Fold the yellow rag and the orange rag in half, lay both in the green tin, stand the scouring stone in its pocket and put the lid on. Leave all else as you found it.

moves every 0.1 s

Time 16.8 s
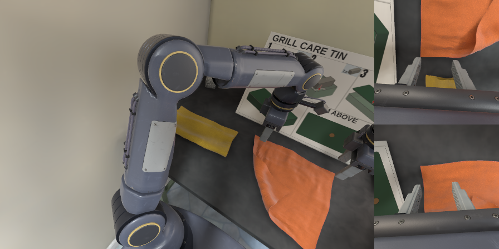C550 R609618311500600501444501417054e596541235 L564618342500600500449500414054e492540317 E535550

R500528499 L502528499
R501534499 L502534500
R500529499500499500500 L501529500
R499522499 L500523499
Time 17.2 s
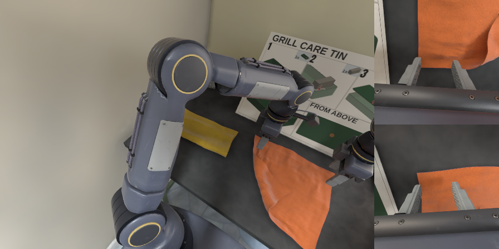C550 R609631310500600500444500417054e598543238 L565631342500600500449500414054e496543319 E535550

R499518499 L500518499500501499500e504506508
R500515500 L499515500
R499515500500500500460 L499515500500500500460
R499510500500500500460 L499510499500500500460
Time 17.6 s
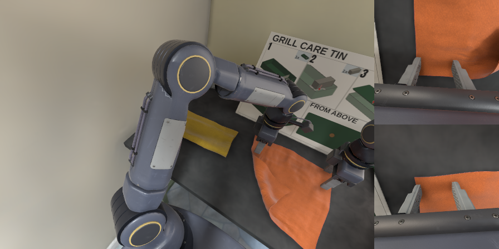C550 R609638311500600500444500417054e600544240 L565638342500600500449500414054e497545321 E535550

R499504499500500500460 L499504499500500500460
L499502500
R500502500500500500490 L500502500500500500490
R500501500500500500490 L499502500500500500490
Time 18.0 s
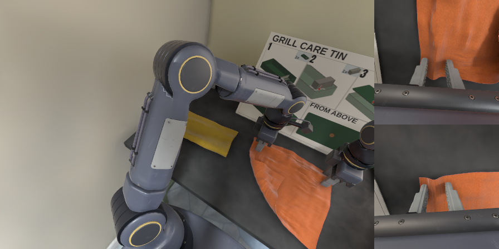C550 R609638311500600500444500417030e600545241 L566638342500600500449500414031e498545322 E535550

R500501499500500500490 L499501499500500500490
R499501499500500500490 L499501499500500500490
R499501499500500500490 L499501499500500500490
R499501500500500500491 L499501500500500500491
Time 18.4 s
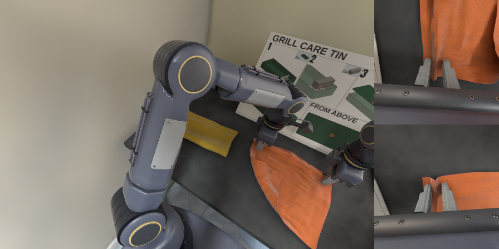C550 R609638311500600500444500417019e600545241 L565638342500600500449500414020e498545322 E535550

R499501500500500500491 L499501500500500500490
R499501499500500500490 L499501500500500500490
R499501499500500500495 L499501500500500500490
L499501500500500500492
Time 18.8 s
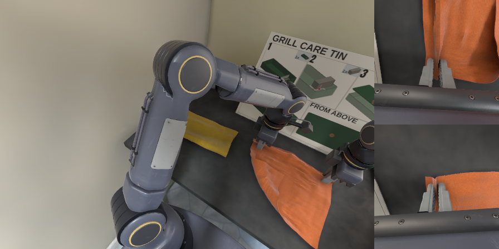C550 R609638311500600500444500417007e600545241 L565638342500600500449500414011e498545322 E535550

L499501499500500500495
L499501500500500500495
L499501500500500500495
hold
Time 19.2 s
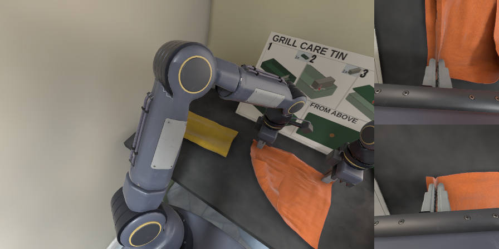C550 R609638311500600500444500417003e600545241 L566638342500600500449500414003e498545322 E535550

hold
hold
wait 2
R500484499502501499500 L500484499501501499500
R502466500503501498500 L501466500503502498500
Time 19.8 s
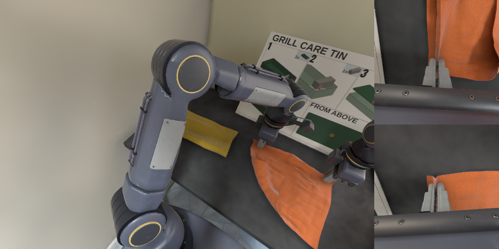C550 R610634310501600502443502418003e599544239 L566634342501600501448502415003e497544321 E535550

R503450501504501497500 L502451500504503497500
R503447501505501496500 L502447500505503497500
R503446501505501496500 L502446501505503497500
R503446500505501496500 L503446500505503497500
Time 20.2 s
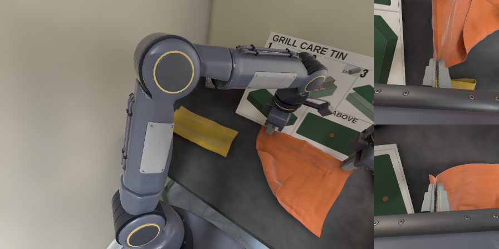C550 R611613311506600508443510419003e594539232 L567613343505600508445510417003e491539316 E535550

R504445501506500496500 L504445501506503496500
R506445501507500495500 L504445501507502495500
R507447502508500494500 L504447502509500494500
R507446502509500493500 L505446502510500494500
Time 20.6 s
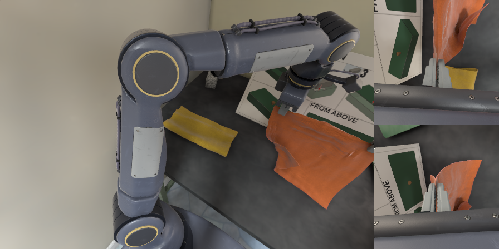C550 R614591312513597518444522420003e589536225 L569591343513597518444522420003e487536311 E535550

R504450498509500494500 L503451498509500494500
R500460492507499495500 L499461493507499495500
R491490482502499498500 L489490482503499498500
R482518472498500501500 L480518472498500502500
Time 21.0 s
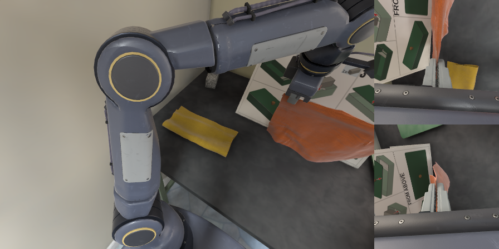C550 R612581308517595525446531422003e585535218 L567581338517595525446531422003e482534306 E535550

R477536466494501504500 L476535467494500504500
R476538466493500505500 L476538467492500505500
R477539467491500506500 L476539467492500506500
R477539467491500506500 L476540467492500506500e489500502
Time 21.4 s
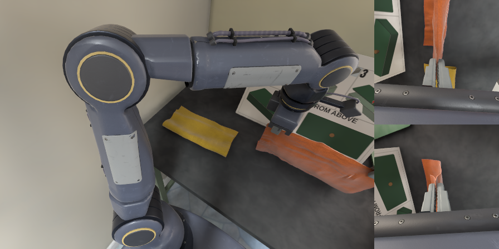C550 R603597294510598515444518419003e580534210 L558597325510598515444519419003e475532305 E535550

R477539467491500506500 L476539468491500506500
R477538467491500506500 L476538469491500506500
R478535469492500505500 L478535470492500506500
R482529474493500505500 L481530474493500505500
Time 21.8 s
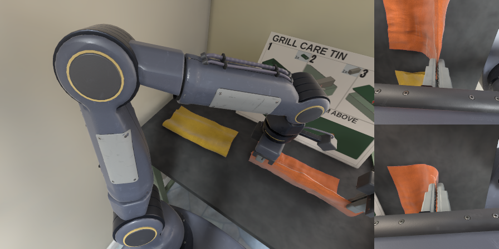C550 R594612282503600504443505418003e577534205 L549612313503600504443505418003e472532305 E535550

R489517484 L488517485
L495507494
L498500499499500501500
hold
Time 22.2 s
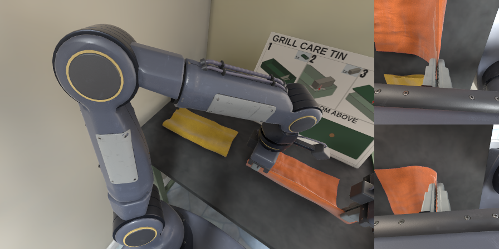C550 R593615279501600502443502418003e576534205 L548615310501600501443501418003e472532305 E535550

hold
hold
hold
R509504512 L508504513501500500500
R518509526 L517509526
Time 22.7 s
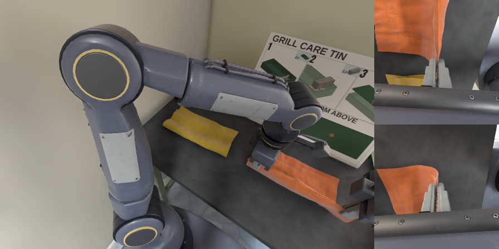C550 R595616282501600502443502418003e578534207 L550616314501600502443502418003e474533306 E535550

R525514536 L525514537
R527514539500500499500 L527515540501500499500
R527514539501500499500 L527514540
R526514539e528513538 L526514540
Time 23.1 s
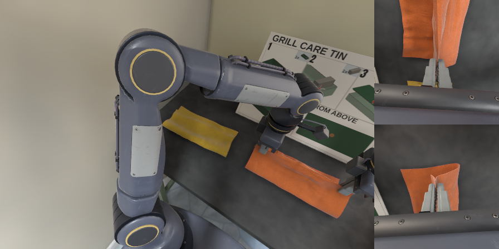C550 R605622298501600502443502418003e589536222 L560622329501600502443502418003e485536312 E535550

R526515539501500499500e527515537 L526515540501500499500
R525516536501500498500 L524516537
R518520526 L517520527
R509524514501500499500 L509525515
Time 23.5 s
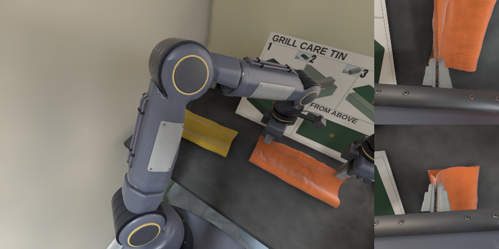C550 R614629310502600503443503418003e598542236 L569629341502600502443503418003e496542318 E535550

R503527504 L502527505
R500526499501500500540 L499526500501500500540
R498517497500500500540 L498517498501500500540
R497510495499500500540 L497510496500500500540
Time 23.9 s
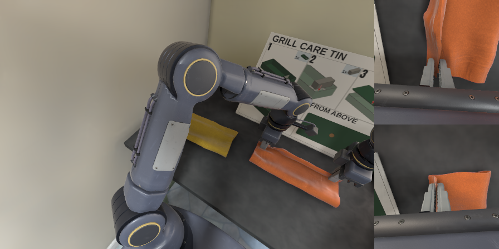C550 R615637311502600504443505418003e600544239 L569638342502600503443504418015e500545321 E535550

R495507493499500500540 L496503494500500500540
R492507489499500500540 L493501490500500500540
R492501489500500500540 L491501488500500500528
R491501488500500500535 L491502488
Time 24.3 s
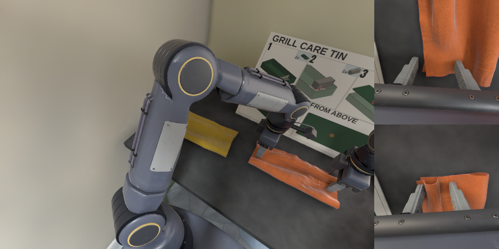C550 R612638308503600503443504418051e599543237 L567638339502600503443504418064e498543319 E535550

R492501489 L493502489
R492501491 L494502490
R495502494
hold
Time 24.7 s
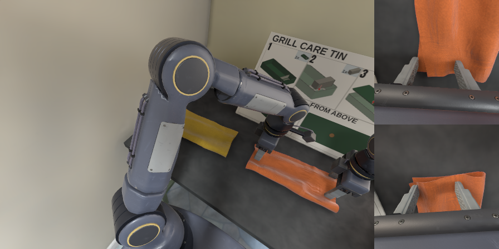C550 R610638305503600503443504418064e598542235 L565638336502600503443504418064e497542318 E535550

L498502498
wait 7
R498486499 L499486498
R497470497500500500490 L498471497500500500490
R493460491501500500471 L494460491501500499472e480490492
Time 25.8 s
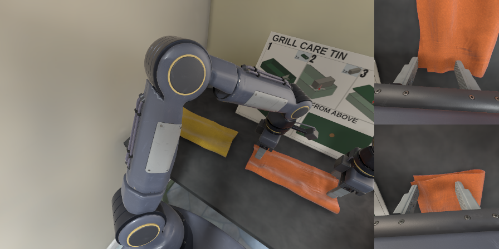C550 R610632304502600503443504418065e596541232 L564632336502600503443503418064e494541316 E535550

R487464483502500499500 L488464483
R480473473 L480473473502500499500
R476481465502500498500 L475481465502500498500
R476488465502500499500 L475488466503500498500
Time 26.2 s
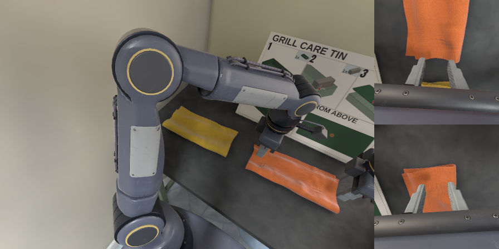C550 R603621295504600506443507418035e587535219 L558621326504600505443507418036e483535310 E535550

R480490471502500499500 L479491472
R488494483 L487495483
R495498494 L495498494500500500500
hold
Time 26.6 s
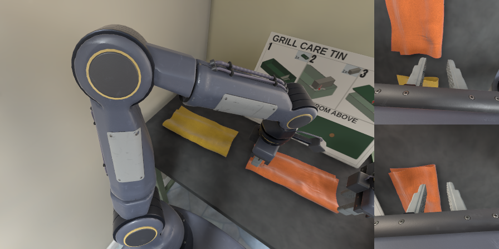C550 R598618287505600508443509418036e581534210 L552618319505600507443509418036e476533307 E535550

hold
R502514503500498500500 L499514499500498500500
R504528505500496500500 L499528499500496500500
R505533506500496500500 L499533500500496500500
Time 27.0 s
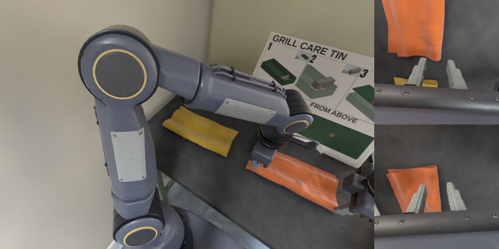C550 R599624288504600507445508417036e583534213 L552624319505600508445509417036e479533307 E535550

R503528504500497500500 L499528500500497500500
R501523502 L498523500
R500518501 L499518500
R500515500 L499516500
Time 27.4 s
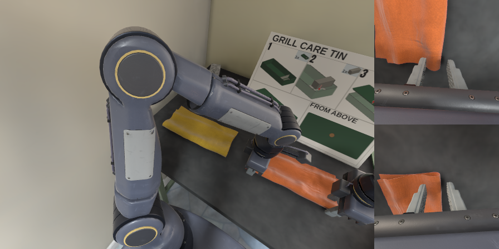C550 R600634290504600507448508415036e587536219 L552634319504600508448509415036e483535309 E535550

R499514500500500500488 L499515500500500500488
R500509501 L500509500
R501503502500499499476 L501503502500500499476
R502500503 L502501504
